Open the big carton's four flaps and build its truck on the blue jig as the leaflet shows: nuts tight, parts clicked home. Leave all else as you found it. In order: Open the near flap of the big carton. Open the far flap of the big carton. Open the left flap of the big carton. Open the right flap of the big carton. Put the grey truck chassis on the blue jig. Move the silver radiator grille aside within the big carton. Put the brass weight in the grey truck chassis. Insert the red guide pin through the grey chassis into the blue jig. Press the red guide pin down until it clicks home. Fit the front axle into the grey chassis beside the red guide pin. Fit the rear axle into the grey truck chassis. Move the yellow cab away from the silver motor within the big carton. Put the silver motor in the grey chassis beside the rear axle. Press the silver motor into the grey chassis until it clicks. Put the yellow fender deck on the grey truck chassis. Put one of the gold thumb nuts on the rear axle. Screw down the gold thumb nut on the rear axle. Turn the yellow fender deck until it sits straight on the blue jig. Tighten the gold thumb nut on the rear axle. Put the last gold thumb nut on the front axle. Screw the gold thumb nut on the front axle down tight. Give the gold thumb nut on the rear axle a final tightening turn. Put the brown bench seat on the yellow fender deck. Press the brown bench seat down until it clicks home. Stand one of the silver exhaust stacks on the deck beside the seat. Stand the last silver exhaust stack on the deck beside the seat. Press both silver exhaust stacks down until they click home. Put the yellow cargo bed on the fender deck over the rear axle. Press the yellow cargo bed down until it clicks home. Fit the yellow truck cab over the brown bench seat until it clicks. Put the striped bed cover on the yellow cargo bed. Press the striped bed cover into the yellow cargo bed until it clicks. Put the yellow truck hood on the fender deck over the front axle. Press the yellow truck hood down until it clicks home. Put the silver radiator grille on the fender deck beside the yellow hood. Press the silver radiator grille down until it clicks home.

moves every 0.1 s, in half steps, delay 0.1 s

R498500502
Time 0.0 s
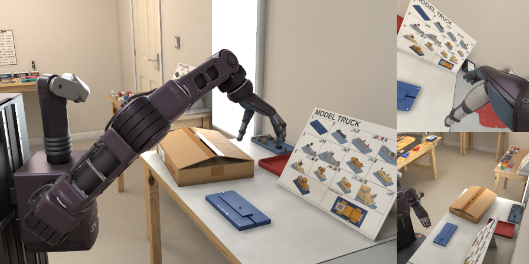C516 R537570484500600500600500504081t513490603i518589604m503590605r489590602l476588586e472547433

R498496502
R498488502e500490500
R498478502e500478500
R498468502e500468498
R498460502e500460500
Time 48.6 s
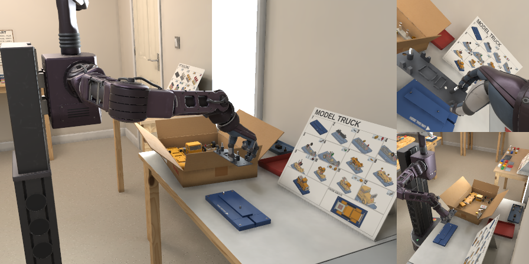C516 R532599524500600500592500539042t513509605i519563605m505563605r491536547l481535543e459545474

R508570462498498498500
R503576483
R501576496
R498574502500500500500
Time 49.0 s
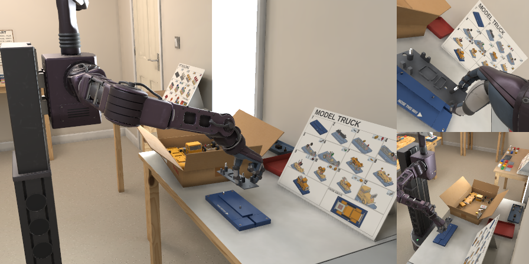C516 R535613514500600500591500541042t513509605i519563605m505563605r491536547l481535543e459546474

R498564502
R498550502
R498528502
hold
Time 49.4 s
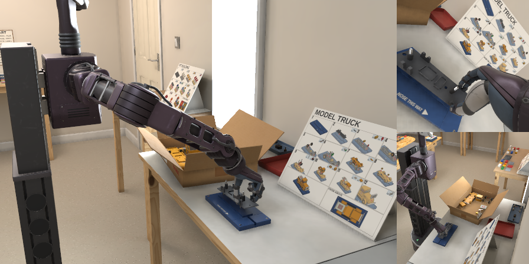C516 R535627514500600500591500541042t513509605i519563605m505563605r491536547l481535543e464547477

R498500502
hold
hold
hold
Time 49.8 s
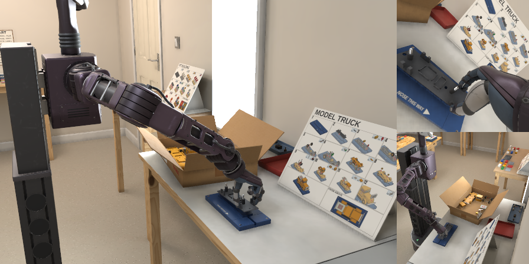C516 R535628514500600500591500541042t513509605i519563605m505563605r491536547l481535543e465548477

hold
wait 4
R496502503502498502500
R496504503505498505500
R498504502507498505500e500506502
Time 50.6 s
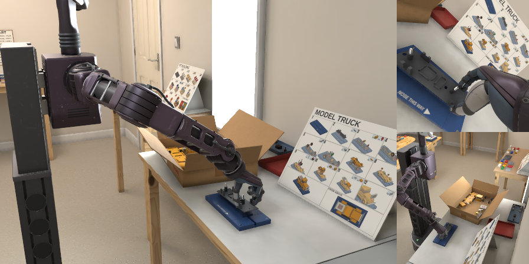C516 R534629514499600501591501541042t513509605i519563605m505563605r491536547l481535543e465548477

R498504502507498503500t502520497i500491499
R498504500
R498504502
R498504502
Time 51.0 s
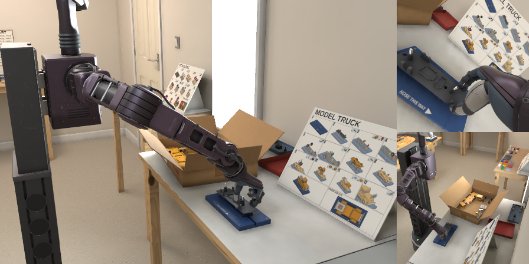C516 R535630514497600504591501542042t514509605i520563605m505563605r491536547l481535543e465548478

R498502502
hold
hold
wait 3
R498502500502500502500
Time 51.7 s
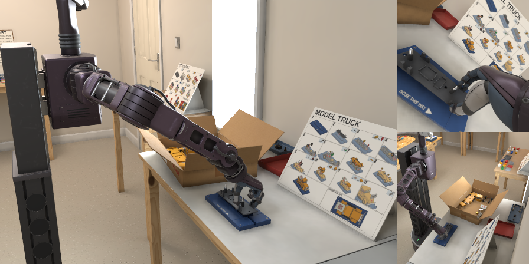C516 R535630514497600504591501542042t514509605i520563605m505563605r491536547l481535543e466549478

R498504500
R498506500
R498508502
R496508503
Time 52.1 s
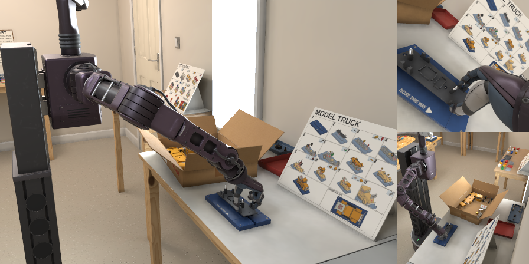C516 R535632514496600505591501542042t514509605i520563605m505563605r491536547l481535543e466549478

R496508503
Rt500520497
R498502502
hold
